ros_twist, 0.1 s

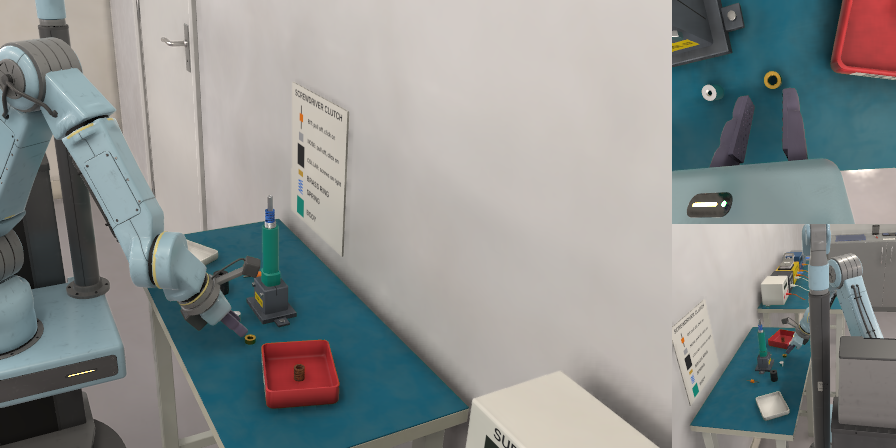R 398 370 43, -1 62 -79, 100 1 -1, 30. Base. Camera 1323 72 669, -81 42 -41, 44 90 3

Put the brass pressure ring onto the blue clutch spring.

twist: {linear: {x: -0.006, y: 0.034, z: -0.034}, angular: {x: 0.00, y: 0.00, z: 0.00}}
gripper: {position: 0.030}
cmd_vel: {linear: {x: 0.000, y: 0.000}, angular: {z: 0.00}}
